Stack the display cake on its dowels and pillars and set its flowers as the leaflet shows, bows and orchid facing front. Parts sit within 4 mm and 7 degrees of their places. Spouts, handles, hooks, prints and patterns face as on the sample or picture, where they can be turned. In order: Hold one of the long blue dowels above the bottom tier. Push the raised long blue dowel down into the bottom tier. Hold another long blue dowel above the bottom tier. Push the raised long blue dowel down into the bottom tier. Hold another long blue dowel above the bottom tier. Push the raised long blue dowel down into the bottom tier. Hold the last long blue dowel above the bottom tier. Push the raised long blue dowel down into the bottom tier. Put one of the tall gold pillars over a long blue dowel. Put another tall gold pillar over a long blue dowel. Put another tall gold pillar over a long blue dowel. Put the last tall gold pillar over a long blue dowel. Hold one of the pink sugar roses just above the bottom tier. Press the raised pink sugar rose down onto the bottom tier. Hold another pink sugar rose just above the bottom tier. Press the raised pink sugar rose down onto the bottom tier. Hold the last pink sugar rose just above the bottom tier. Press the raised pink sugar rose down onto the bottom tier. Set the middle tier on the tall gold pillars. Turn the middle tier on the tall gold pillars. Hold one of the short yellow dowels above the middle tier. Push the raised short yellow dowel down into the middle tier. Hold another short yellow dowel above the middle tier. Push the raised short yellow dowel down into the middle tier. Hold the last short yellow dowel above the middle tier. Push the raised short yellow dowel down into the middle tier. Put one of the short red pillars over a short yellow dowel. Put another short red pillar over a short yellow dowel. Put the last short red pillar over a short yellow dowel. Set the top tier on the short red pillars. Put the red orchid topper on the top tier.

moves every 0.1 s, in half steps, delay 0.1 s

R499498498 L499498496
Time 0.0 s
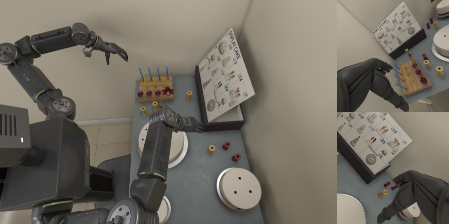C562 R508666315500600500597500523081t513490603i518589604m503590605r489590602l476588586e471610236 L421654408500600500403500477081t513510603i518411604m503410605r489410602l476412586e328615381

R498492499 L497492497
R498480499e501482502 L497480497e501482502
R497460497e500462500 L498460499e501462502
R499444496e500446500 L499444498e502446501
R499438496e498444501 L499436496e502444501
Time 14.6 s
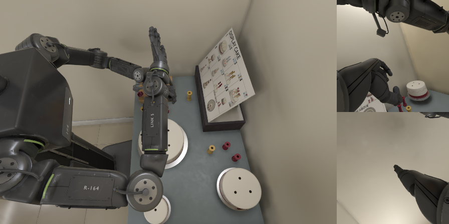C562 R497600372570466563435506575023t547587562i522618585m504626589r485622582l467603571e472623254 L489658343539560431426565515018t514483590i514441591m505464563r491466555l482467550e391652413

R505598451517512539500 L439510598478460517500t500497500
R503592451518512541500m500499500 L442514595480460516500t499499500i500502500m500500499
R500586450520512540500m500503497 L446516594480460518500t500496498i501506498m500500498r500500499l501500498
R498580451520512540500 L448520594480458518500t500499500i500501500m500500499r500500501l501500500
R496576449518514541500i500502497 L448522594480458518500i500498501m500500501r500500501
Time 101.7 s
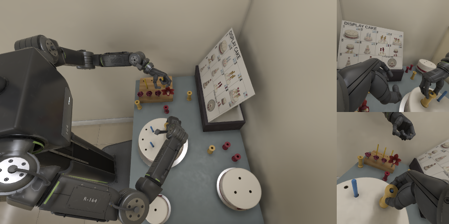C562 R485698332468594506520500598014t512524605i521551605m505550605r492534549l483532545e459642243 L481673374517562424402505482014t514479590i514442592m506463562r492466555l482467550e376654412

Rt500499500i500501500m500501500
Rt500499500i500502500m500502500
Rt500498500i500502500m500503500
Rt500497500i500503500m500503500
Rt500492499i500509499m500509500r500500502l500500501
Rt500489500i499514500m500514501r500500503l500500503
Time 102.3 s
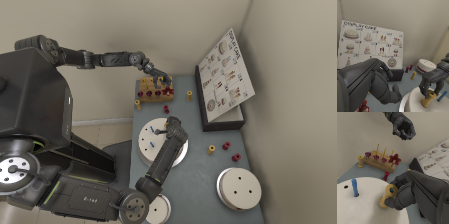C562 R485699332468594506520500598020t512521605i521554606m505553605r492534549l483532545e459642243 L481673374517562424402505482014t514479590i514442592m506463562r492466555l482467550e376654412

Rt500492500i499511500m500512500r500499503l500500502
Rm500507500r500499503
Rl500500501
Rr500500502
R499488498
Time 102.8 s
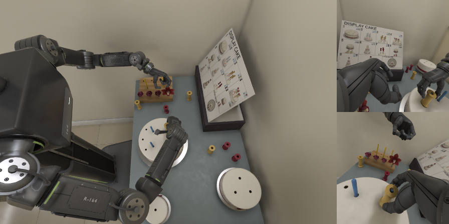C562 R485699332468594506520500598044t512511605i520567606m505567605r492533553l482532548e459642243 L481673374517562424402505482014t514479590i514442592m506463562r492466555l482467550e376654412

R499468498r500500501l500501501
R498444499502502501500r500500501
R495422504503504503500e517470481
R483424519504508505500r500501501l500500501
R464444543504514507500
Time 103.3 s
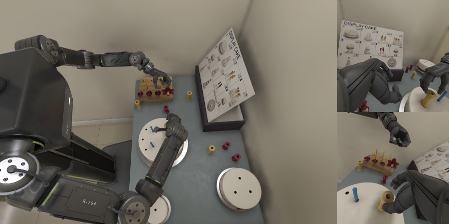C562 R484689332467594508522499598044t512511605i520568606m505567605r492533555l482533549e461639241 L481673374517562423402505482014t514479590i514442592m506463562r492466555l482467550e376654412

R446484567505518511500
R434522583508522512500
R428550589509526516500
R424560590511528516500
R419562587511532518500
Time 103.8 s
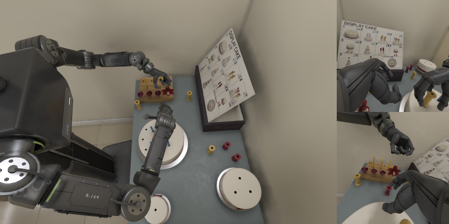C562 R472690348460590517537498593044t512511605i520568606m505568605r492534556l482532550e460642246 L481673375517562424402505482014t514479590i514442592m506463562r492466555l482467550e376654412

R412560587511532518500
R409558584511534518500
R405554583511532516500
R403550582511532516500
R400548580510528514500
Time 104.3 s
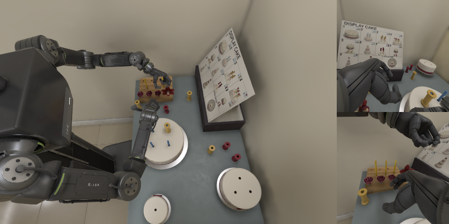C562 R454702367455583534557498582044t512511605i520568606m505568605r492534556l482532550e448656258 L481673375517562424402505482014t514479590i514442592m506463562r492466555l482467550e376654412

R403546577508526512500
R411540569507522510500
R432538553505518509500
R459536530504512505500
R480530512503508503500
